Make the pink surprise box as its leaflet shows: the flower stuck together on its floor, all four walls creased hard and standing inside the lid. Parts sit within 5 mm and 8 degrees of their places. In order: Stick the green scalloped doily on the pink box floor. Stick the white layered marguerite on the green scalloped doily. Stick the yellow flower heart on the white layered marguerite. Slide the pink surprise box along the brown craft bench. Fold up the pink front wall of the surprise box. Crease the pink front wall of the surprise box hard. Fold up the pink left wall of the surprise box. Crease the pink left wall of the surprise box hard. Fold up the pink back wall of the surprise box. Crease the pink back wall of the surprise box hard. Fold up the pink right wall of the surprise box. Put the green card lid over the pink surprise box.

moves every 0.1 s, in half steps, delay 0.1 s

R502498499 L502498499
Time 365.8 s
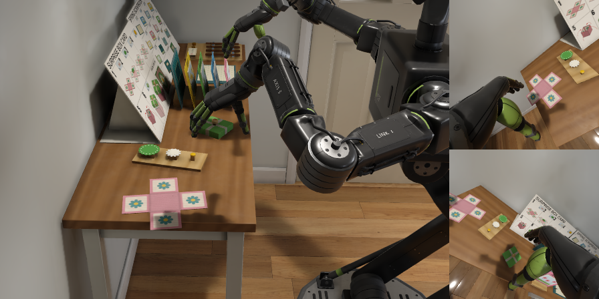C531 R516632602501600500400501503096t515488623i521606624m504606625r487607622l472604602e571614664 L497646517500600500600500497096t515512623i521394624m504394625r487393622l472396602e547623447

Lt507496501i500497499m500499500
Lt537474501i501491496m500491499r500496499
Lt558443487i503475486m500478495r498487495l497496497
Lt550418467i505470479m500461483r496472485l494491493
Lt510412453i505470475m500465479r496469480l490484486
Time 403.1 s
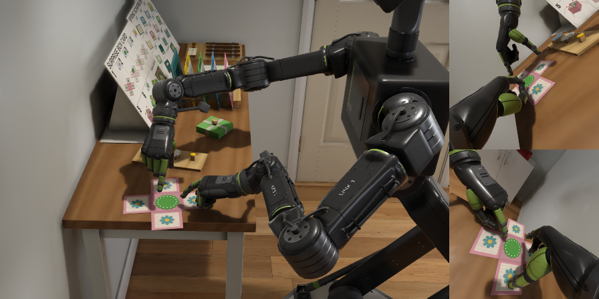C531 R462690533500600499485499401071t515489623i516605624m506544579r490540566l479539560e521648603 L487703513466594507592535481000t533422595i529391622m505460564r490462558l478463555e540658430

Rm500500495
Rt500504501i499498501
R503498510t500515501i499489502
R503498523t500517498i500489501
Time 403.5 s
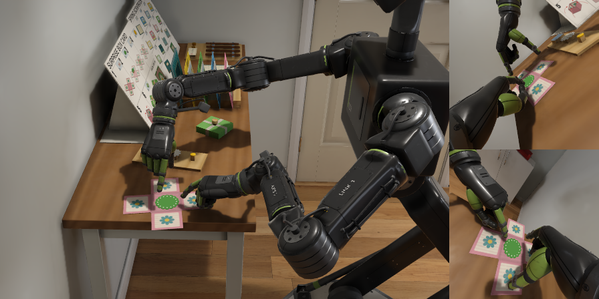C531 R462690534500600499485499401058t515498624i515598626m506544574r490540566l479539560e521648604 L487703513466594507592535481000t533422595i529391622m505460564r490462558l478463555e540658430

R503498536500502500500t500514495i500487497
R502498542t500511489i500489492
R502498542498502501500t501509486i501487484
R502498542t501508498i501493498r500500499l500500499
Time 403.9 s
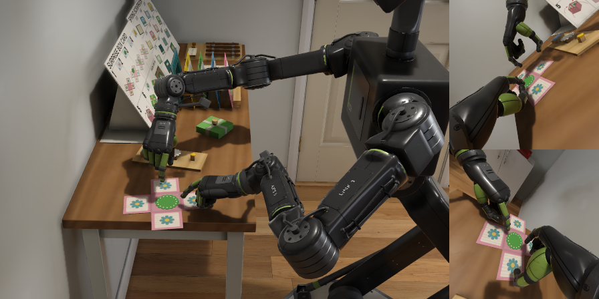C531 R462691542500600499484499401036t515512614i515583617m506544574r490540566l479539560e523649610 L487703513465594507592535481000t533422595i529391622m505460564r490462558l478463555e540658430

R502498542t500499500i500501498r499500500
R502498542500502500500t499501498i499499499
R504498540t500511493i501488493m500500498r500501498l500501499e510494525
R502498542t501522491i503478491m500500497r500500497l501500497
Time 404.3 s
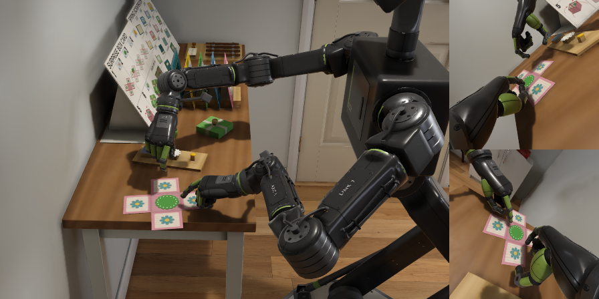C531 R463691551500600498483498402029t515517611i515577613m506544574r490540565l479539559e526649616 L487703513465594507592535481000t533422595i529391622m505460564r490462558l478463555e540658430

R502498542500502500500t500496499i500504499m500499500r500500499l500500499
R504500540t500491500i499507498m500500502r500500502l500500502
R504498540t500487501i499513500r500500502l500500502
R502498542i500504498r500500502
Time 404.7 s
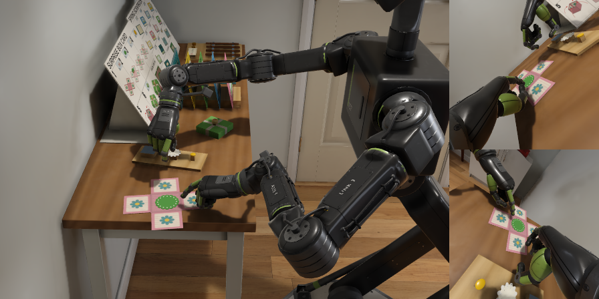C531 R463691559500600498482498402029t516516609i516577609m506544574r490540565l479539559e528649621 L487703514466594507592535481000t533422595i529391622m505460564r490462558l478463555e540658430

R502498542500502500500
R502498542
R504500540500502500500
R504504540500502500500
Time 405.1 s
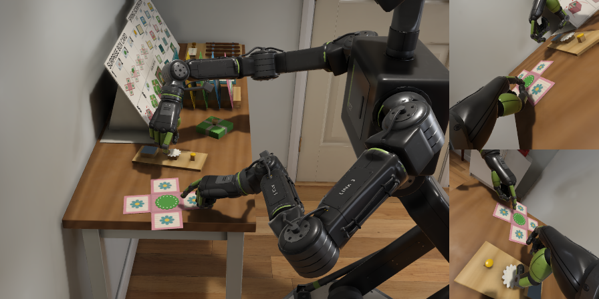C531 R463691568500600498481498402032t516515608i516579609m506544574r490540566l479539559e531649626 L487703514466594507592535481000t533422595i529391622m505460564r490462558l478463555e540658430

R503510536
R502516529
R502518522
R502520516
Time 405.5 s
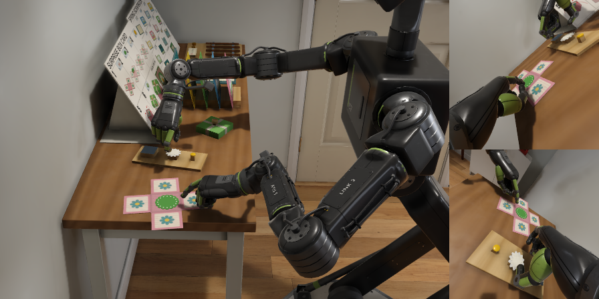C531 R463694575500600498480498402032t516515608i516579609m506544574r490540566l479539559e533650628 L487703514465594507592535481000t533422595i529391622m505460564r490462558l478463555e540658430

R503514510
hold
hold
hold
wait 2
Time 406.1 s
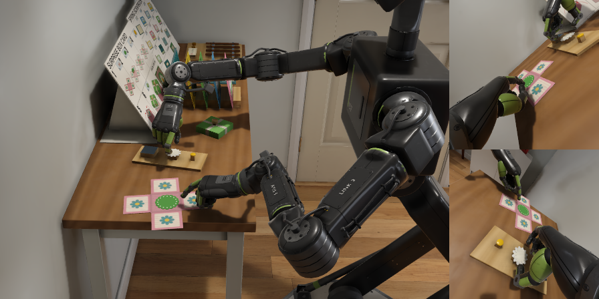C531 R463696576500600498480498402032t516515608i516579609m506544574r490540566l479539559e534651628 L487703514465594507592535481000t533422595i529391622m505460564r490462558l478463555e540658430

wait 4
R500498497
hold
hold
R503508500
R503516500
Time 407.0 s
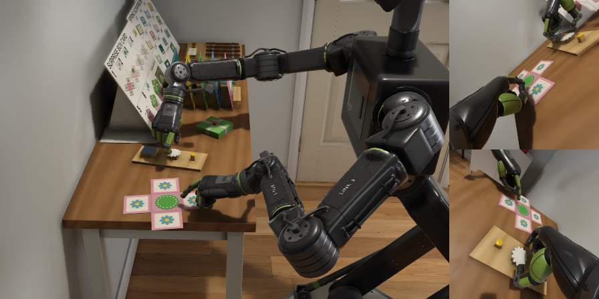C531 R463697576499600498480498402032t516515608i516579609m506544574r490540566l479539559e534651628 L487703514465594507592535481000t533422595i529391622m505460564r490462558l478463555e540658430

R504520499
R502516499
R502510499
hold
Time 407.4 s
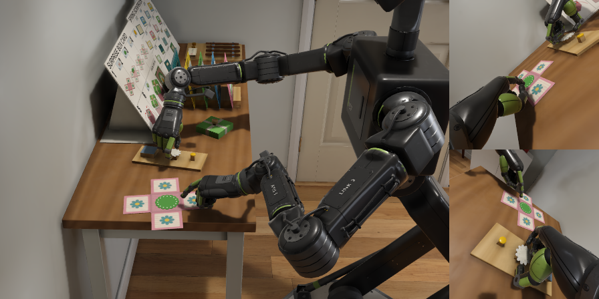C531 R463701576500600498480498402032t516515608i516579609m506544574r490540566l479539559e534653627 L487703514466594507592535481000t533422595i529391622m505460564r490462558l478463555e540658430

hold
Rt500504498i500495499
Rt501509498
Rt501506499
Rt500501500i501495500
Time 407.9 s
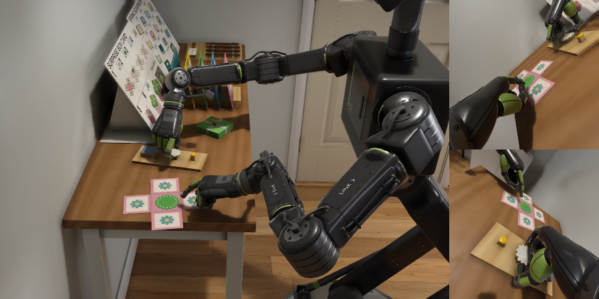C531 R463701576500600498480498402025t517520607i516575608m506544574r490540566l479539559e534653627 L487703514465594507592535481000t533422595i529391622m505460564r490462558l478463555e540658430

Rt499499500i500499500
Rt500502499i501497499m500500498r500500498l500500499
Rt500504499i500497499m500500497r500500497l501500497
Ri500496499m500500497
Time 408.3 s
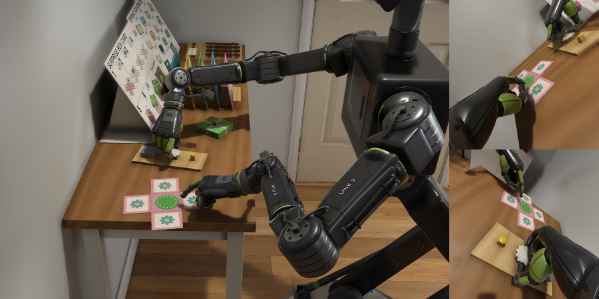C531 R463701576499600498480498402025t516519607i517573608m506544573r490540565l479539559e534653627 L487703514465594507592535481000t533422595i529391622m505460564r490462558l478463555e540658430

Rt500504499m500500497r500500497l501501497
Rm500500497r500500497
Rm500500497l500500498
Rm500500497r500500497l500500498
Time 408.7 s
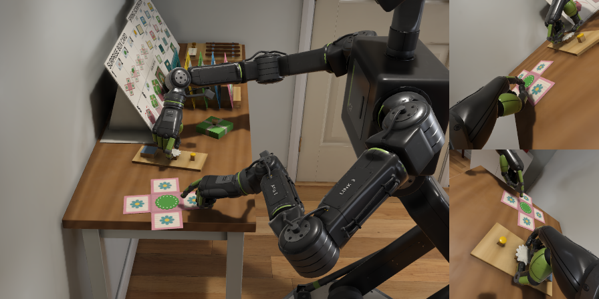C531 R463701576499600498480498402024t517520606i516573608m506544568r490540561l479540555e534653627 L487703514465594507592535481000t533422595i529391622m505460564r490462558l478463555e540658430

hold
R502498499m500500497r500501498l500501498
R502494499
R502486499t500502500r500502499e498490504
R502476499t500501500i500498499m500500501l500500501
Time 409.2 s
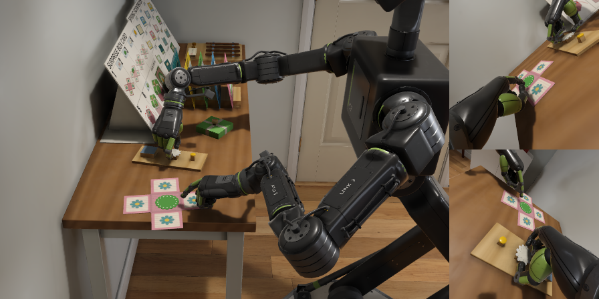C531 R463700576500600498480498402023t516520606i516573608m506544565r490541559l479541553e534652628 L487703514466594507592535481000t533422595i529391622m505460564r490462558l478463555e540658430

R502470493r500501501
R503476472500494500500m500500502
R501486449500488500500r500500502l501500501
R501498420500482500500 L502498499
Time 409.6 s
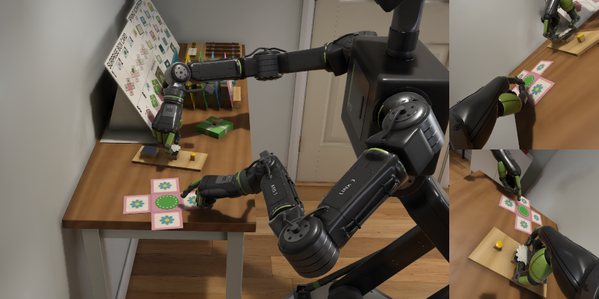C531 R463695571500600498484498401023t516520607i516573608m506544567r490542560l478541554e531650625 L487703514465594507592535481000t533422595i529391622m505460564r490462558l478463555e540658430

R502504402500478500500
R503504394500478500500
R503504394500478500500
R503506394500476500500e467488412
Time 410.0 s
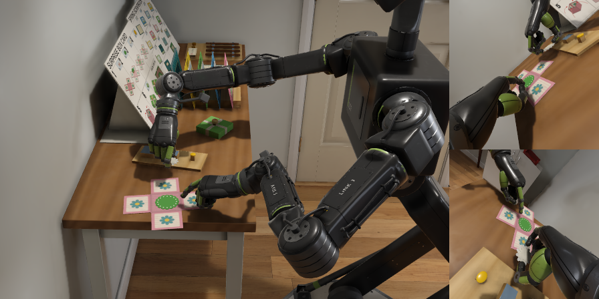C531 R463696552500600498499498400023t516520607i516573608m506544567r490542560l479541554e524651609 L487703514466594507592535481000t533422595i529391622m505460564r490462558l478463555e540658430

R503508396500476503500
R504512411500484503500
R505518428500490500500
R502520450
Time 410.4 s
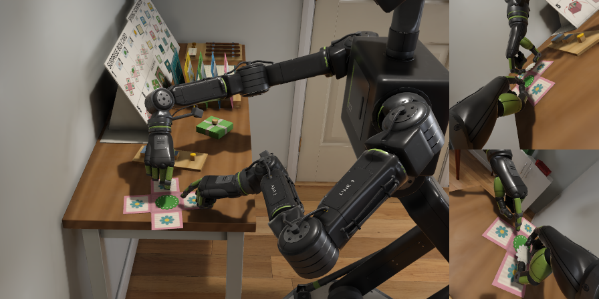C531 R463700529500600498514498401023t516520607i516573608m506544567r490542560l479541554e520649592 L487703513465594507592535481000t533422595i529391622m505460564r490462558l478463555e540658430

R503516468
R503510485
hold
hold
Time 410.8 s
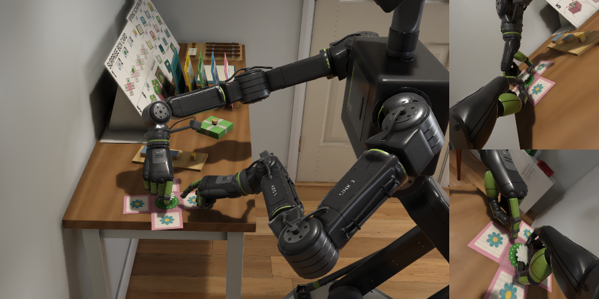C531 R463703525500600498514498401023t516520607i516573608m506544567r490542560l479541554e519650587 L487703513465594507592535481000t533422595i529391622m505460564r490462558l478463555e540658430

hold
hold
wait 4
R502498503
hold
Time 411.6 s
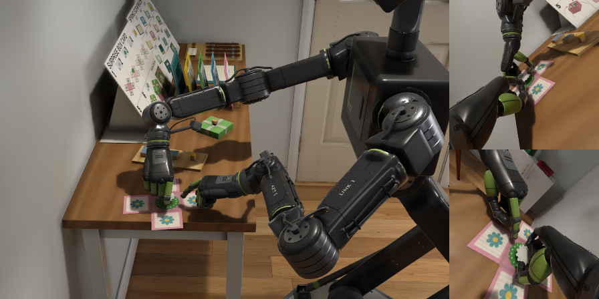C531 R463703525500600498514498401023t516520607i516573608m506544567r490542560l479541554e519650587 L487703513465594507592535481000t533422595i529391622m505460564r490462558l478463555e540658430

R502498503
hold
hold
R502506499 L488500504
R501516494500502500500 L472504507
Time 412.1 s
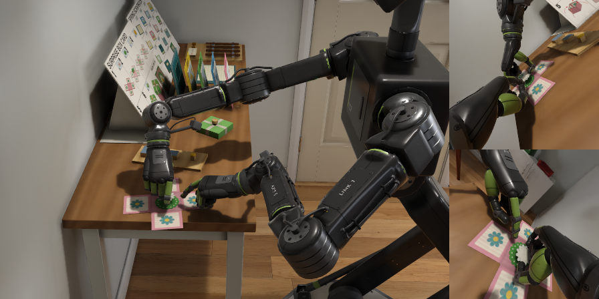C531 R463704525500600498514498401023t516520607i516573608m506544567r490542560l479541554e520650587 L485703514465594507592535481000t533422595i529391622m505460564r490462558l478463555e540658430

R502518496 L457508510
R502514499 L450512511
L459514509
L476518506
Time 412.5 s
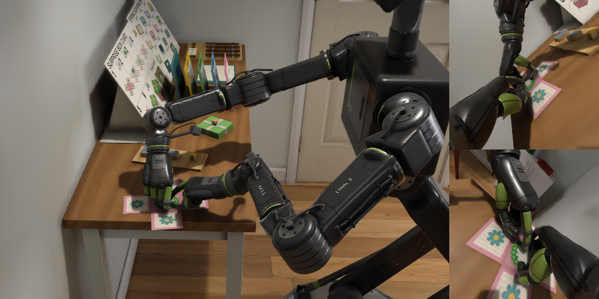C531 R462706524500600498513498401023t517520606i516573608m506544567r490542560l479541554e520651585 L476706516466594507592535481000t533422595i529391622m505460564r490462558l478463555e537659434

L490518503e496502508
L498514501
L501510502
hold
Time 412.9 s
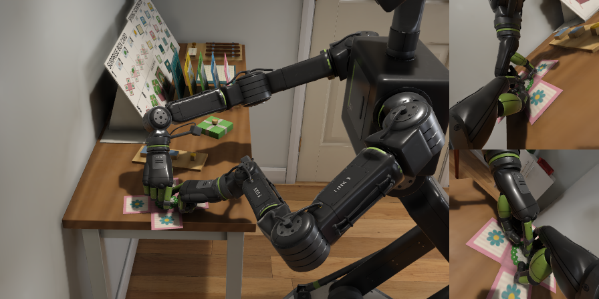C531 R462706524500600498513498401024t516520606i516573608m506544567r490542560l479541554e520651585 L475708516465593507591536481000t533422595i529389621m505460564r490462558l478463555e537659435

Li500501500
hold
Li501502500
Rt501502500r500500499
Li501503501
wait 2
R503500500t500501500i500499500 Li500503502
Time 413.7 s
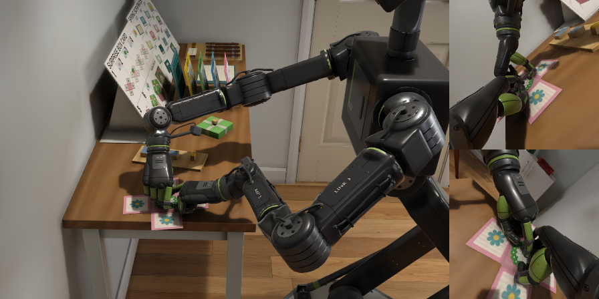C531 R462706524500600498513498401024t516520607i516573608m506544567r490542560l479540554e520651585 L475708516464593508591537481000t533422595i529389621m505460564r490462558l478463555e537660435

R503498500t499500500i500499500 Li500504502
R503496500t499498500i500502500
Rt499496500i499505500 L503506500
R501494502t499494502i499506502m500500502r500500502l500500501
R502492503t500494502i499504501m500500504l500499502 L504504499i500505502
R502490503t501495502m500500505 L507490499
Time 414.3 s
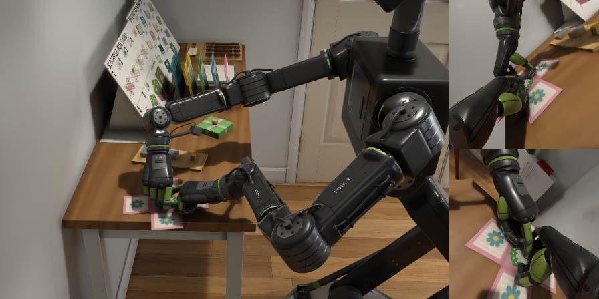C531 R462706524500600498513498401030t515516607i516578609m506544568r490542561l479540555e520651585 L475709516464593508591537481000t533422595i529389621m505460564r490462558l478463555e537660435

R502486503m500500504r499500502l500500502 L513474497
R504476505t500501500m500500503l500500502 L538468493
R504468512t501506498i501494499m500500502r500499504l500499503 L561472488i500499500
R511468530498508501500t500508499i500498500 L560482489i500497499e514496479
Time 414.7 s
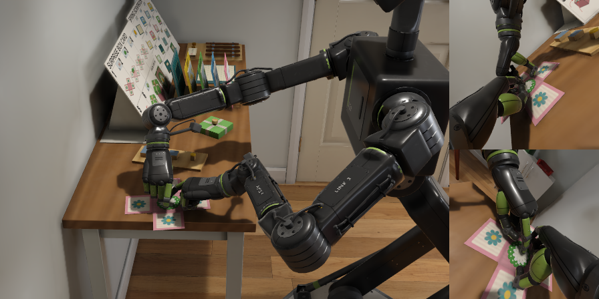C531 R463701525500600498513498401031t516515608i516578609m506544574r490541564l479539558e519650588 L482703514465594507592535481000t533422595i529393623m505460564r490462558l478463555e539659431

R518472552498514501500t500510499i501492498m500500499r500499500l501500500 L542488492
R523478578500520500500t501507499i501494499m500500501r500500501l500500501e521510602 L522492498
R526482592499524498500t501502499e530504611 L508498501
R528484595499526498500t501500499i501497500m500500501r500500501l500500501e540506606
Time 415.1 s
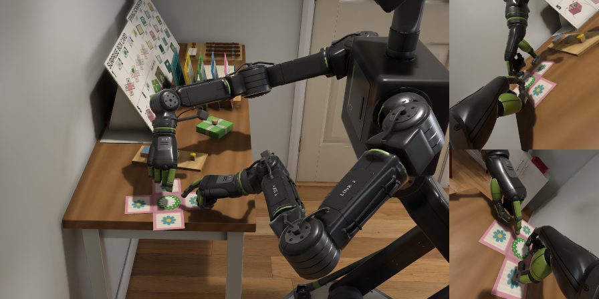C531 R466697537499600498502498400018t516524607i517571607m506544574r490540565l479539559e524651609 L488702513465594507592535481000t533422595i529391622m505460564r490462558l478463555e540658429

R530484593500524500500e545504597
R530486593500522500500t500502500e549500589
R530490593500520500500t500506498i500494498m500500498r500500499l500500499e551496582
R528498585499512498500t500502500i499500500m500499500r500499500l501500500e549496566
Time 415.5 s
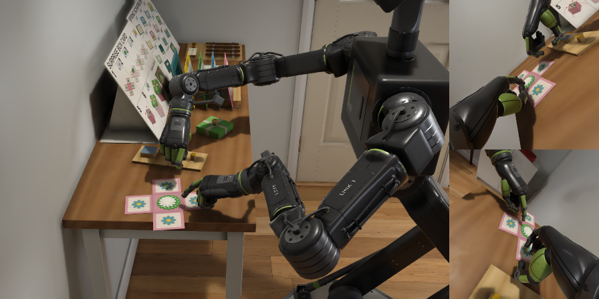C531 R473694558499600498484498401017t517524606i518568607m506544574r490541566l479539560e535651629 L488702513465594507592535481000t533422595i529391622m505460564r490462558l478463555e540658429

R525502577t500504499i500496499m500500499r500500499l500500499
R517502555t500498501i499503501m500500501r500500501l500500501
R511504534502500499500
R507500515 L502498499
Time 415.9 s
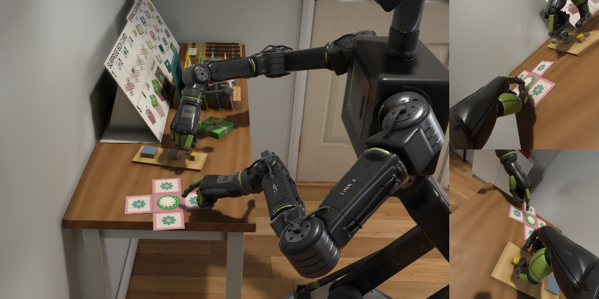C531 R477695572499600497480497402013t517527606i517567607m506543574r490540566l478539559e542651638 L488702513465594507592535481000t533422595i529391622m505460564r490462558l478463555e540658429

R504498505
hold
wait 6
R502498496
hold
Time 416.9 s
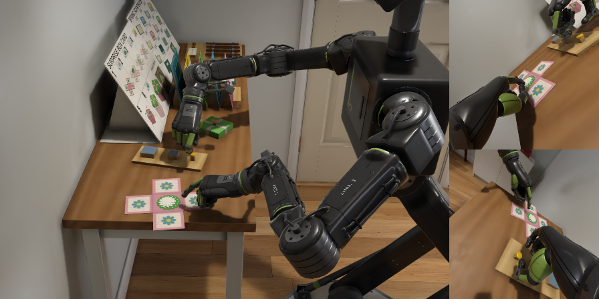C531 R478695573500600498480498402016t517525606i517569607m506543574r490540566l478539560e542651638 L488702513465594507592535481000t533422595i529391622m505460564r490462558l478463555e540658429

hold
hold
R500508500
R500518500
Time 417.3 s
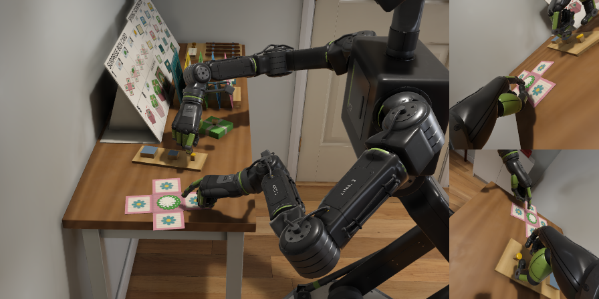C531 R478696573500600498480498402016t517525606i517569607m506543574r490540566l478539560e542651638 L488702513465594507592535481000t533422595i529391622m505460564r490462558l478463555e540658429

R500522500
R500518500
R502510499
hold
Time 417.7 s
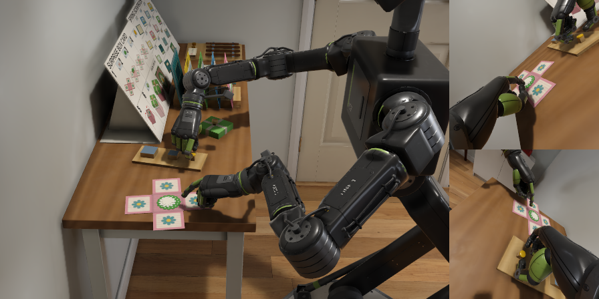C531 R477700573500600497480498402016t517525606i517569607m506543574r490540566l478539560e542653637 L488702513466594507592535481000t533422595i529391622m505460564r490462558l478463555e540658429

hold
Rt500505500i500495500
hold
hold
Ri501495500
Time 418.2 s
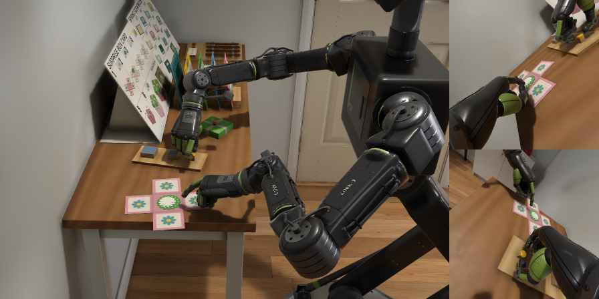C531 R477700573500600498480498402010t517529606i517565608m506543574r490540566l478539560e542653637 L488702513465594507592535481000t533422595i529391622m505460564r490462558l478463555e540658429

hold
Rt501501500i501495500
Rt500503500i500495500
Rt500503500i500495500
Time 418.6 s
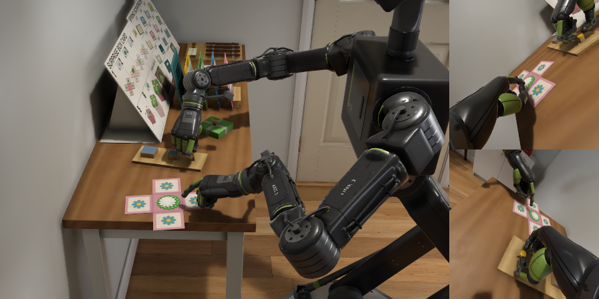C531 R477700573500600498480498402005t518532606i518559608m506543574r490540566l478539560e542653637 L488702513465594507592535481000t533422595i529391622m505460564r490462558l478463555e540658429

Rt500504500i500499500
Rt500502500
Rt501501498i501497498r500500499l501500499
Rt501503497i501494497m500500497r500500497l501500497
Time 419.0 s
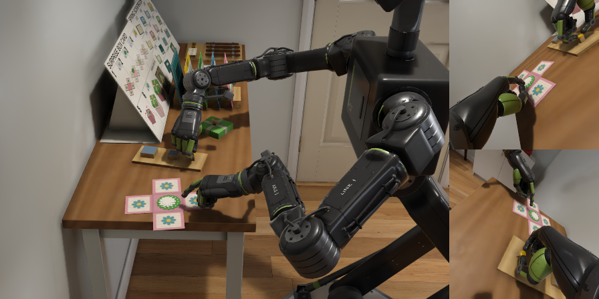C531 R477700573500600498480498402003t517534607i518559608m506543574r490540566l479539560e542653637 L488702513465594507592535481000t533422595i529391622m505460564r490462558l478463555e540658429

Rt501504497i501492496
Ri501493497m500500497r500500497l501500497
Rt500506497m500500497r500500497l501500497
Rm500500497r500500497
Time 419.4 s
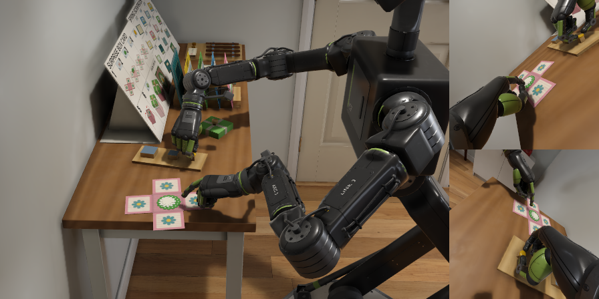C531 R477700573500600498480498402003t518533607i518558608m506544570r490540562l479539556e542653637 L488702513465594507592535481000t533422595i529391622m505460564r490462558l478463555e540658429

Rm500500497r500500497l500500498
Rm500500497r500500497l500500498
hold
Rm500500497r500501497l500501498
R503492500
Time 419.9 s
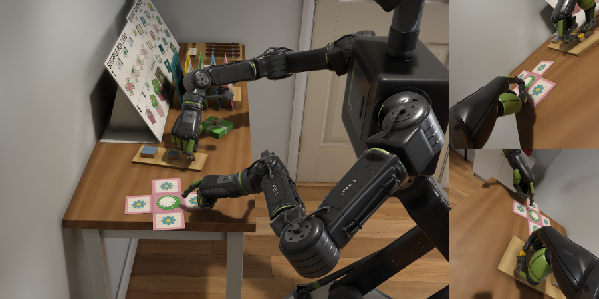C531 R477700573500600498480498402003t518533607i518558608m506544566r490540559l479539553e542653637 L488702513465594507592535481000t533422595i529391622m505460564r490462558l478463555e540658429

R502486499t500505498m500500497
R500476497m500501498r499501499l500501499
R499472493i501494497
R496476475500494500500t500505497m500501499r499501499l500501499
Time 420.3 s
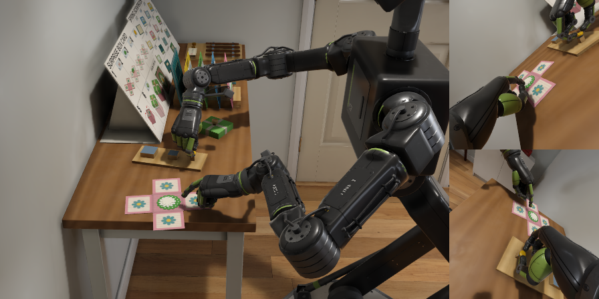C531 R477696573500600498480497402004t518533607i518558608m506544563r490541557l478541552e542652637 L488702513465594507592535481000t533422595i529391622m505460564r490462558l478463555e540658429

R490486452500488500500r500502499l500501499
R482496425500482500500
R477504409500478500500
R474506398501478502500
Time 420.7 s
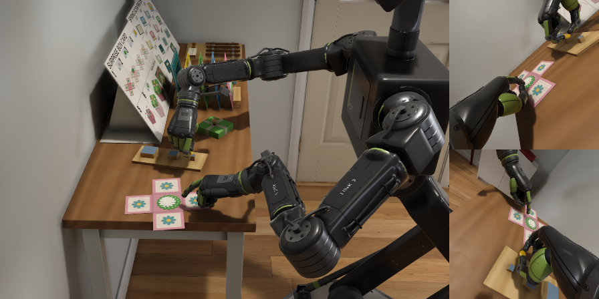C531 R474695561500600497490497400004t518533607i518558608m506545562r490543556l478542551e533652625 L488702513465594507592535481000t533422595i529391622m505460564r490462558l478463555e540658429

R476506397501476502500e446494405
R477506399501476502500e451488398
R479508402500478500500e458488391
R482514415500484500500
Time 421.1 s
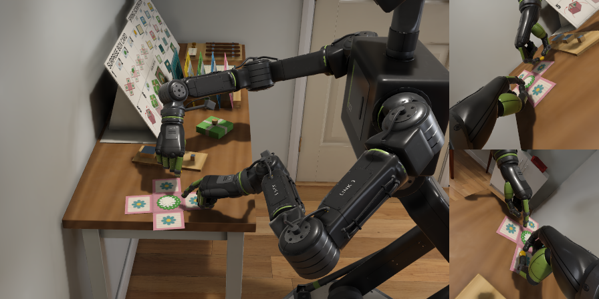C531 R467697537501600498510498401004t518533607i518558608m506545562r490543556l478542551e522651603 L488702513465594507592535481000t533422595i529391622m505460564r490462558l478463555e540658429

R486520433501490502500
R490520452500494503500
R493516468
R497508487
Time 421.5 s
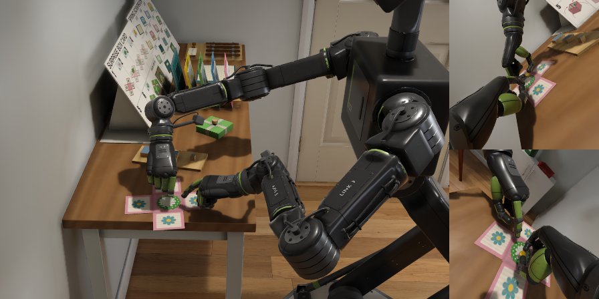C531 R464701526500600498515498401004t518533607i518558608m506545562r490543556l478542551e520650589 L488702513465594507592535481000t533422595i529391622m505460564r490462558l478463555e540658429

R500502497
hold
hold
hold
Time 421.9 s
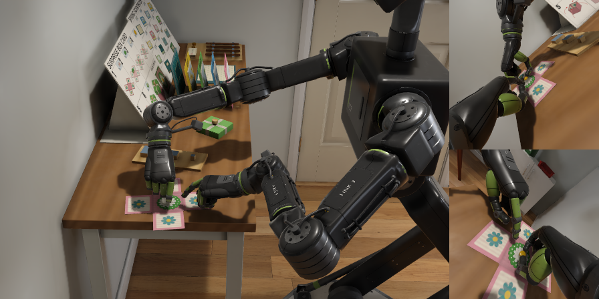C531 R464702525500600498515498401004t518533607i518558608m506545562r490543556l478542551e520650588 L488702513465594507592535481000t533422595i529391622m505460564r490462558l478463555e540658429

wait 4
R502496503
R504496505
hold
hold
hold
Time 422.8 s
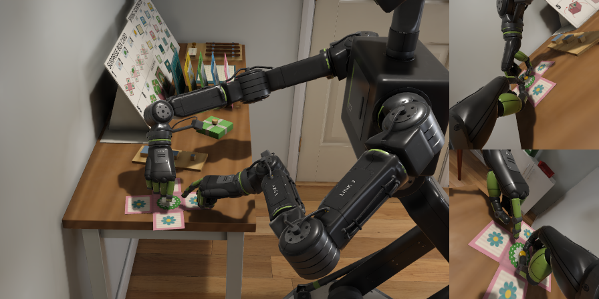C531 R464702525500600498515498401004t518533607i518558608m506545562r490543556l478542551e520650589 L488702513465594507592535481000t533422595i529391622m505460564r490462558l478463555e540658429

R500506500
R497512500500502500500
R499512498
R500510500
